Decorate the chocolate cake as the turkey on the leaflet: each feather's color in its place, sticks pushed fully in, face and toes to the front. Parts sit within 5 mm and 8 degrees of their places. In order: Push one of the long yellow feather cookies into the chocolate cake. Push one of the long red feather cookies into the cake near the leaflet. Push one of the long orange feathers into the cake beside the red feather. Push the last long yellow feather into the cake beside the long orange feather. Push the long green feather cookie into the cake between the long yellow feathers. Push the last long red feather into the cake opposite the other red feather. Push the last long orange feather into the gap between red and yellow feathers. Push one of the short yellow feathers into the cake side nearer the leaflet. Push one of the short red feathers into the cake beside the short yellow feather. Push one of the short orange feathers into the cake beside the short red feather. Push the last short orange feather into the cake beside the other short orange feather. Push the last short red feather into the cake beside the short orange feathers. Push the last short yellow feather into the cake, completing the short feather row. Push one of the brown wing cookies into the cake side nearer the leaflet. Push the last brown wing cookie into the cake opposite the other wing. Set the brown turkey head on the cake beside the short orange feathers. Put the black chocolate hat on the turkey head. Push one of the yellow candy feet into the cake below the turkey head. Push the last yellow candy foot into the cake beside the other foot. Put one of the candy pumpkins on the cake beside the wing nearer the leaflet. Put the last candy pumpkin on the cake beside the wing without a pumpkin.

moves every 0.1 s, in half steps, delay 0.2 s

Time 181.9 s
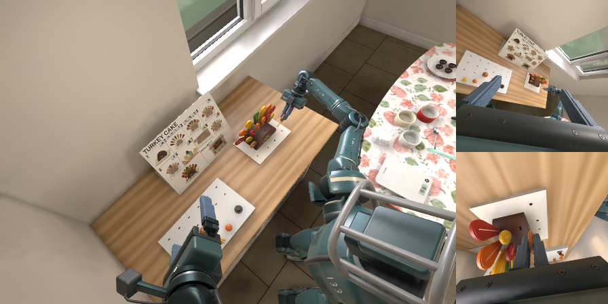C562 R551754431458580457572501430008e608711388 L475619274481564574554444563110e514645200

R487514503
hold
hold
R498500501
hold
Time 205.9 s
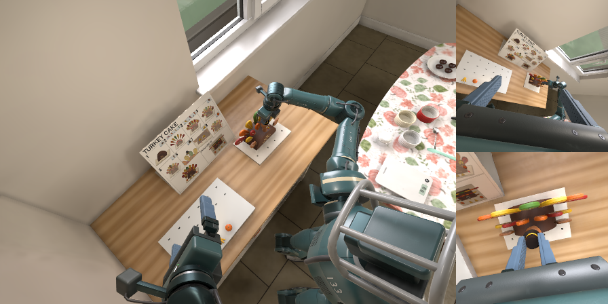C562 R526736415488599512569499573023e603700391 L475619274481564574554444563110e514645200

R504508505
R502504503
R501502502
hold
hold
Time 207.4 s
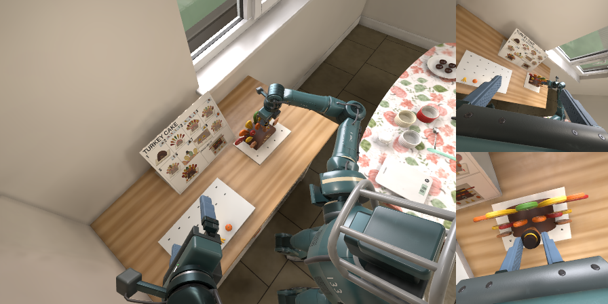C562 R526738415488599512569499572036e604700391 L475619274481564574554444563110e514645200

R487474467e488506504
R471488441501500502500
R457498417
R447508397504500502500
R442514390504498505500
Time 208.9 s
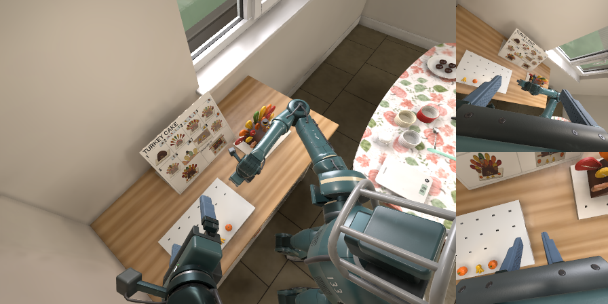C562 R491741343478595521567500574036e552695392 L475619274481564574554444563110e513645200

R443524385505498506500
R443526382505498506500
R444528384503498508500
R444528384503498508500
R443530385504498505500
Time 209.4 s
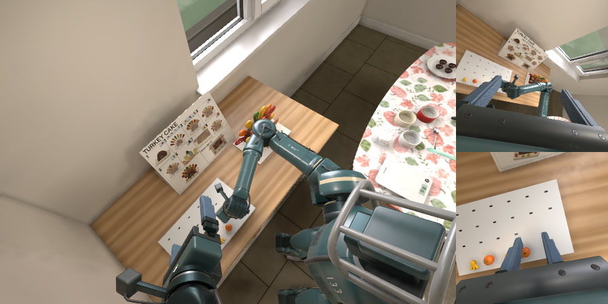C562 R476748312473593525567500575036e519696372 L475619274481564574554444563110e514645200

R441532383504498505500
R441532383502498506500
R444534386502498506500
R447534404
R454534422502498503500
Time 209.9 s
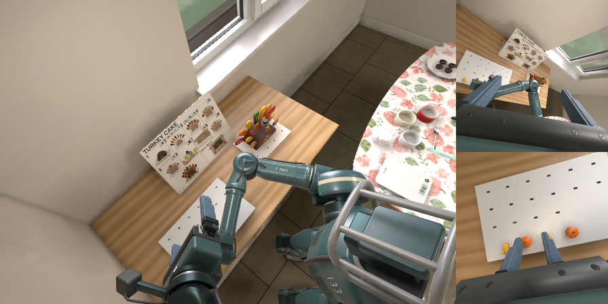C562 R461756280468591528566500575036e501700340 L475619274481564574554444563110e514645200

R465534452
R474532477
R485520497
hold
hold
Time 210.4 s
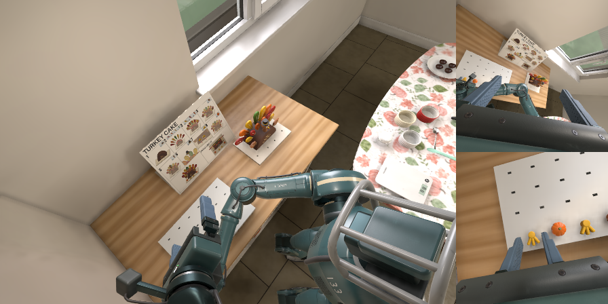C562 R452765265466589529565500576036e499705319 L475619273481564574554444563110e514645200

hold
R494512505498500501495
R489526509498498501500
R487534513500498500495
R486532511500500500495
R489526509500500500495
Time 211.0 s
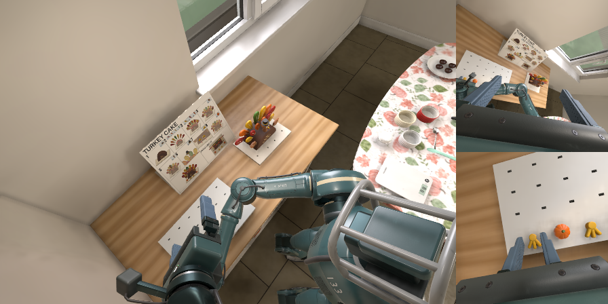C562 R451768266465589528565501576031e499707319 L475619274481564574554444563110e514645200

R495514504500500500495
R498504501500500500495
R500502500500500500495
R500500500500500500495
R500500500500500500495
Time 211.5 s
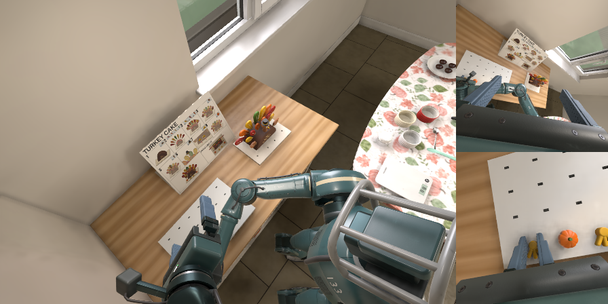C562 R448774268465589528565501576018e499709319 L475619274481564574554444563110e514645200

hold
R500500500500500500495
R500496500
R501480502
R503460510
R510448533
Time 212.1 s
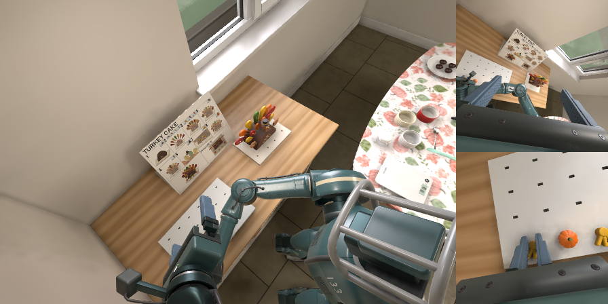C562 R449773268465589529565501576014e499709319 L475619274481564574554444563110e514645200

R519446559
R532456587
R544470608
R553488619502502499500
R556500624
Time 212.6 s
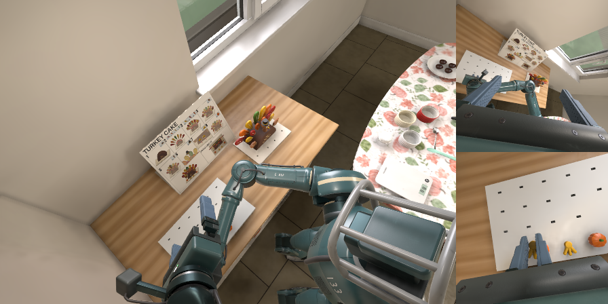C562 R454761283465589528564501576014e500702333 L475619273481564574554444563110e514645200

R558508622502502499500
R559510624
R559512624500502500500
R558514622500502500500
R560514621502502499500
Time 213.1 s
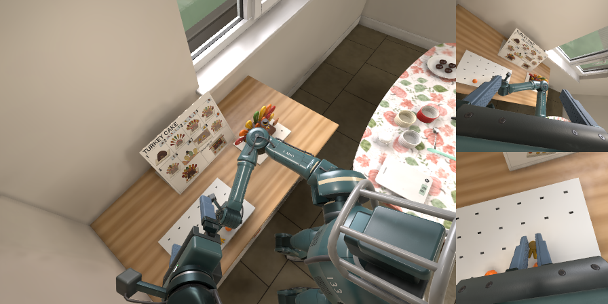C562 R468761316465589529565501576014e514700366 L475619274481564574554444563110e514645200

R560514618502502499500
R561514620
R561514617500502500500
R563514616
R567512615502502499500
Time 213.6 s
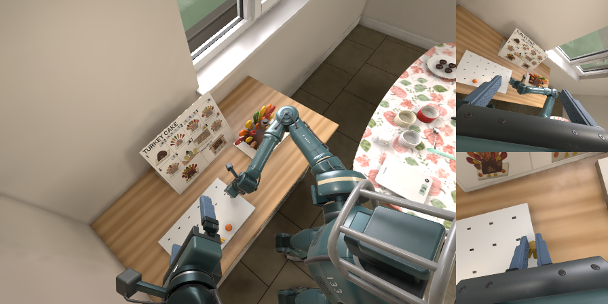C562 R484764349465589529566501575014e544700389 L475619274481564574554444563110e514645200

R572512614
R578512606500502500500
R589510598500504500500e641486486
R598508589e637488471
R603510582e632486457
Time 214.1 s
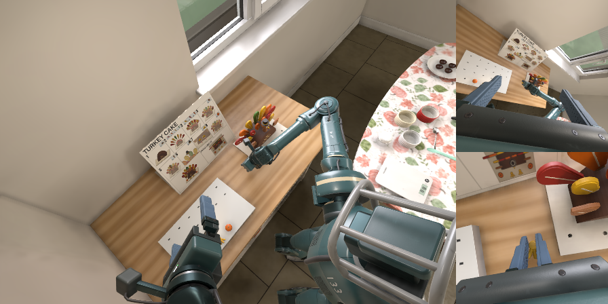C562 R504768379466589530567501574014e583698396 L475619274481564574554444563110e514645200

R596508574e613478452
R575502566e582480459
R549496556e551486470
R524504537
R508514519
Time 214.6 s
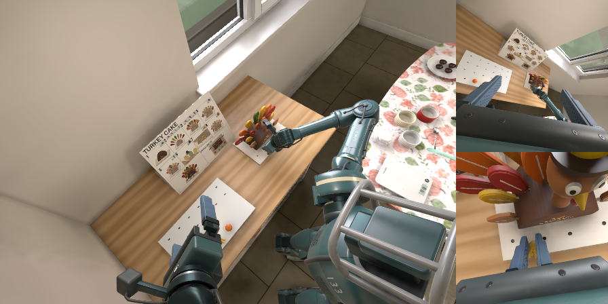C562 R527769400466589531568500573014e614693386 L475619274481564574554444563110e514645200

R501514507
hold
R500500500
hold
R500500500
R500504500
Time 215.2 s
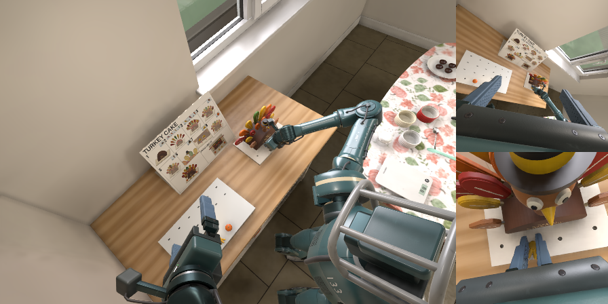C562 R529771404466589531568500573014e617692385 L475619274481564574554444563110e514645200

R500510500499502498500
R500512500
R497510500
R497508500
R500508500
R501510502
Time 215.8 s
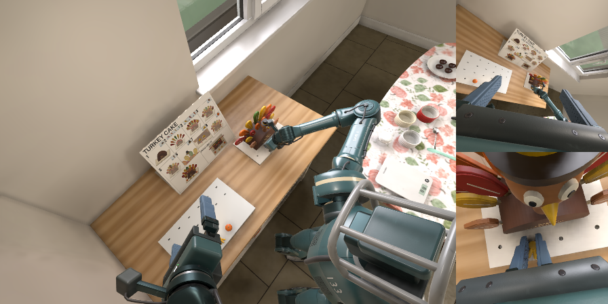C562 R529773404467589531569500573014e615693385 L475619274481564574554444563110e514645200

R500512500
R500512500
R498498501
R500492500
hold
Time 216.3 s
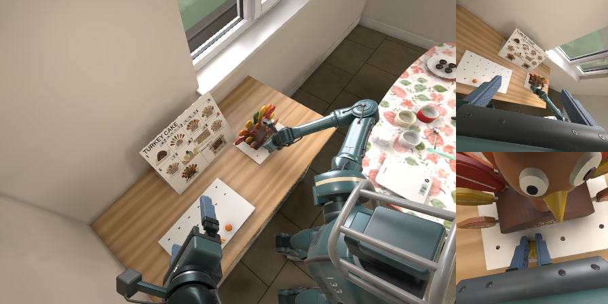C562 R529776404467589531569500573014e614693386 L475619274481564574554444563110e514645200

R500500500
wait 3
R500502500
R500504500
R500506500
R500508500
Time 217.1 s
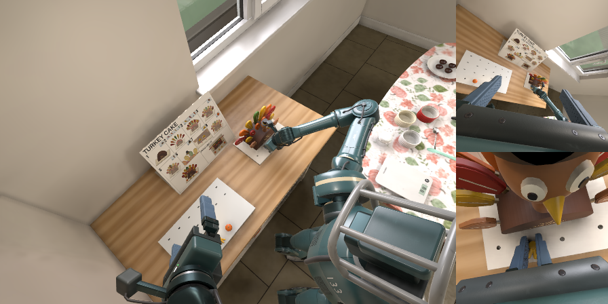C562 R529775404467589531569500573014e614693386 L475619274481564574554444563110e514645200

hold
hold
R500500500500498500522
hold
hold
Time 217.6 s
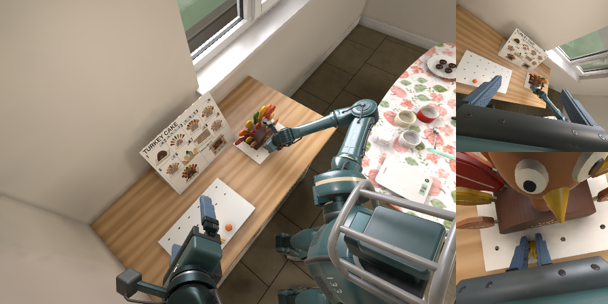C562 R529776404467589531569500573014e614693386 L475619274481564574554444563110e514645200

hold
hold
hold
hold
R503490495
R507474487500502500500
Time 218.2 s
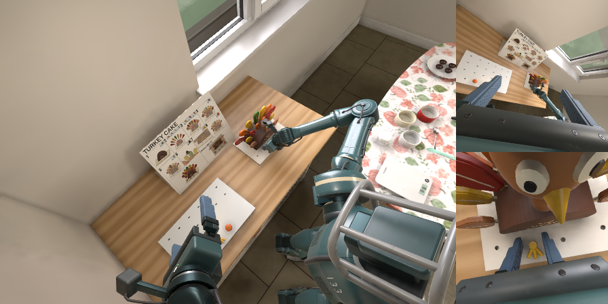C562 R529776404467589531568500573036e614693386 L475619274481564574554444563110e514645200

R497472474
R476484460
R445496446e449518530
R421502432e417530543
R405500424500498500500
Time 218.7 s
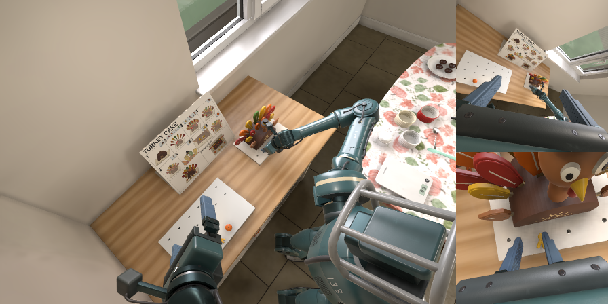C562 R526771397467589531569500573036e614692386 L475619273481564574554444563110e514645200

R397492423
R403486416
R412484401
R426484390500498500500
R437486381
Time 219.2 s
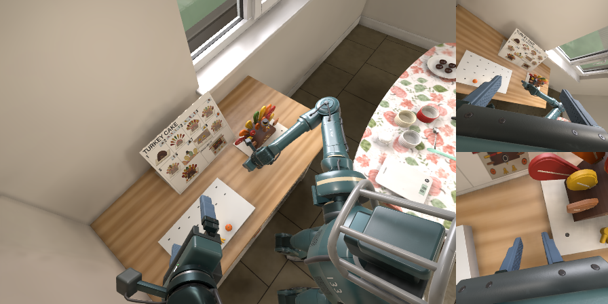C562 R501770375467589530568500573036e584698396 L475619274481564574554444563110e514645200

R449484380e362502473
R456482377e364496459
R461480373500498500500
R466482372
R467482371498498501500
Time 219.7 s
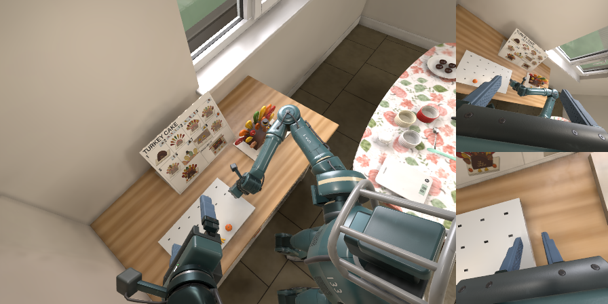C562 R486765342467589530567500574036e546700390 L475619274481564574554444563110e514645200

R469484369
R469486369
R467490371500498500500
R469498379
R472508400
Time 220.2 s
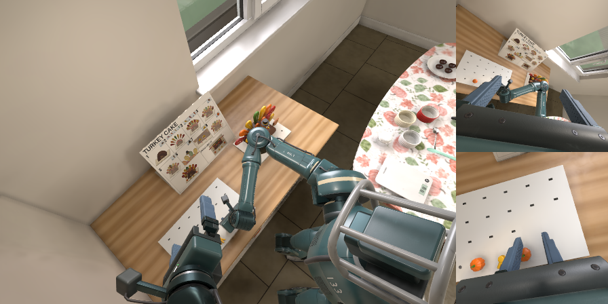C562 R478761307467590530567500574036e515701367 L475619274481564574554444563110e514645200

R477516432498498501500
R481522466
R489520489
hold
hold
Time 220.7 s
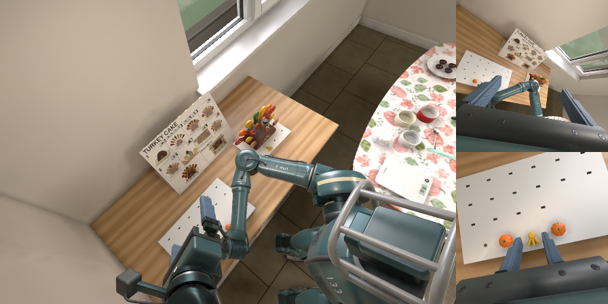C562 R472765288466589529566501575036e504704346 L475619274481564574554444563110e514645200

R498502501500498500495
R494514505
R489526509500496500495
R486532511500496500495
R486534511500498500495
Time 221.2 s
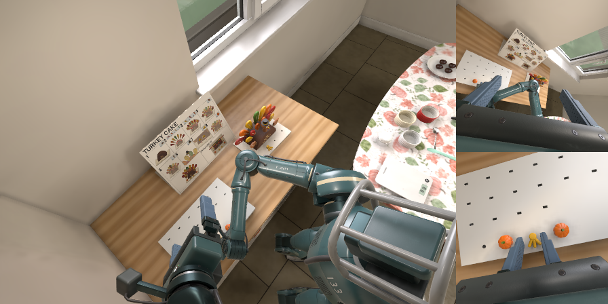C562 R471767288466589529565501576029e504705345 L475619274481564574554444563110e514645200

R489526509500500500495
R495514504500500500495
R497504502500500500495
R498502501500500500495
R500500500500500500495
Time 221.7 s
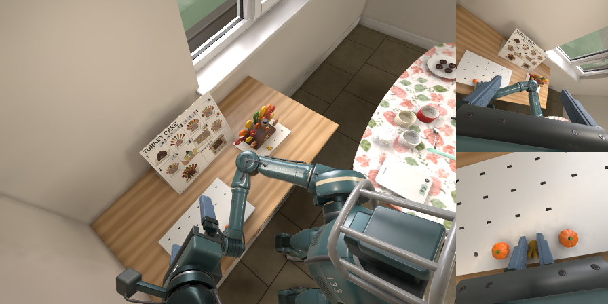C562 R468773290465589528564501577019e504708346 L475619274481564574554444563110e514645200

hold
hold
R500480503500500500495
R501460512
R506448533
R513448559
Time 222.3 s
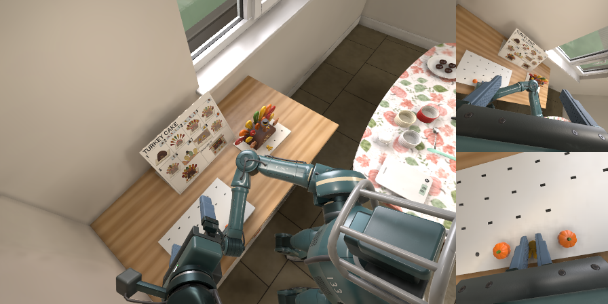C562 R468771291465589528564501577014e504707347 L475619274481564574554444563110e514645200

R520450591
R528458613500502500500
R536470627
R540480629502502499500
R539486627
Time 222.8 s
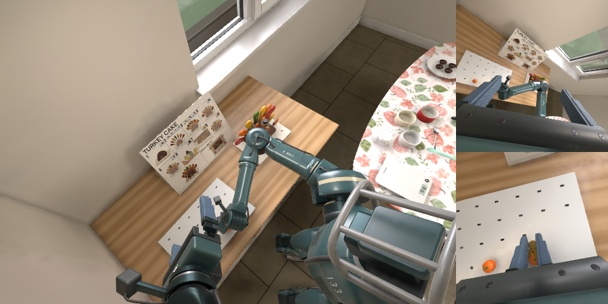C562 R473758313465589528565501576014e514699365 L475619274481564574554444563110e514645200

R539490627502502499500
R544492631
R547492628500504500500
R550492626
R554494623
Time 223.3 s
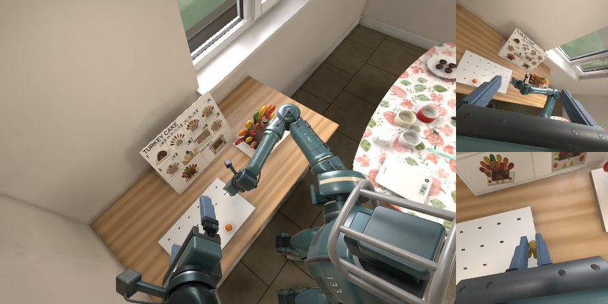C562 R484755348466589529565500576014e545697390 L475619274481564574554444563110e514645200

R561496620502502499500
R569494614e639506495
R582496608500502500500e642512480
R593498600500502500500e641512468
R601502586e631508456
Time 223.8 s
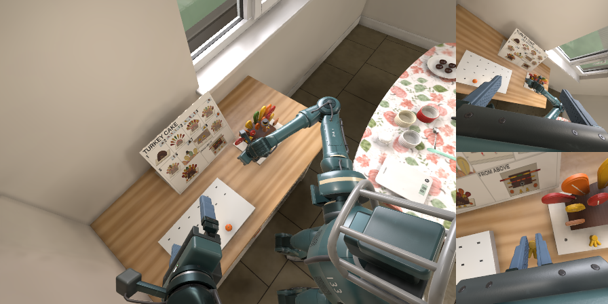C562 R500753381466589530567500575014e583698396 L475619273481564574554444563110e514646200

R609510577502502499500e626506444
R611522563e615504435
R606536554500502500500e598498433
R582552555e563500451
R554564559e529502475
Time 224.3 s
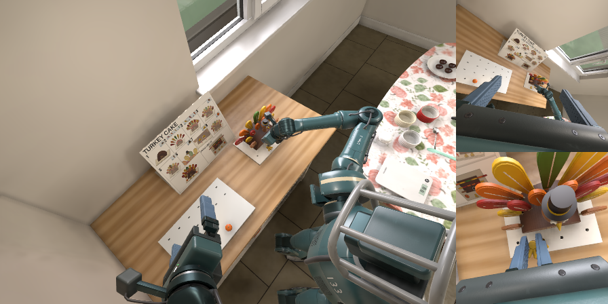C562 R528756402466589531568500574014e618700384 L475619274481564574554444563110e514645200

R529562546e503508495
R512550529e495506504
R503528513e494506505
hold
hold
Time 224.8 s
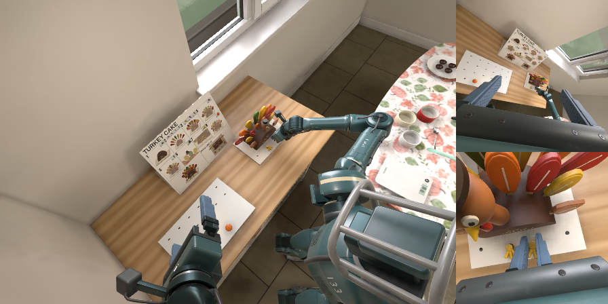C562 R538770414467589531568500573014e627701377 L475619274481564574554444563110e514645200

hold
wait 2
R500504500500502500500
R500510500
R499512498500504500500
R499510498
